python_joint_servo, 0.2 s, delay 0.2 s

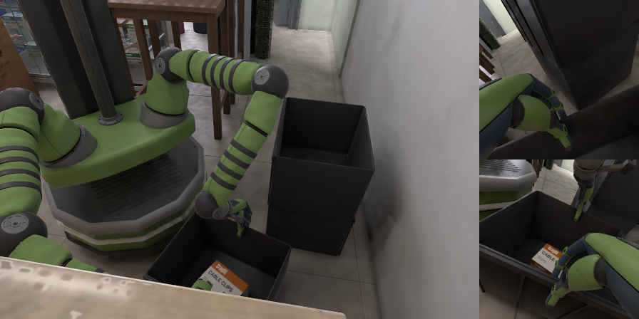R joints 19 92 51 57 -46 73 -87, 640 -54 223, -16 -8 -98, -45 89 0, 26, tips 15 21 147, 23 62 144, 6 62 144. L joints 15 71 27 109 94 -83 22, 507 208 224, 15 8 -98, 45 -89 0, 26, tips 15 -20 147, 23 -60 144, 6 -62 144. Torso joints 12. Camera 996 -158 1116, -59 43 -68, 58 81 0
right.servo_j([0.339, 1.597, 0.890, 1.002, -0.800, 1.277, -1.513])
right.gripper.move(0.026)
right.move_thumb(0.015, 0.021, 0.147)
right.move_index(0.023, 0.062, 0.144)
right.move_middle(0.006, 0.062, 0.144)
left.servo_j([0.257, 1.236, 0.468, 1.906, 1.641, -1.449, 0.380])
left.gripper.move(0.026)
left.move_thumb(0.015, -0.020, 0.147)
left.move_index(0.023, -0.060, 0.144)
left.move_middle(0.006, -0.062, 0.144)
torso.move(0.012)

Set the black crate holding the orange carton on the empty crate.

right.servo_j([0.337, 1.607, 0.886, 0.990, -0.802, 1.273, -1.521])
right.gripper.move(0.000)
right.move_thumb(0.017, 0.049, 0.146)
right.move_index(0.021, 0.045, 0.138)
right.move_middle(0.006, 0.052, 0.141)
left.servo_j([0.257, 1.247, 0.460, 1.899, 1.633, -1.442, 0.383])
left.gripper.move(0.011)
left.move_thumb(0.015, -0.031, 0.147)
left.move_index(0.022, -0.052, 0.142)
left.move_middle(0.006, -0.057, 0.143)
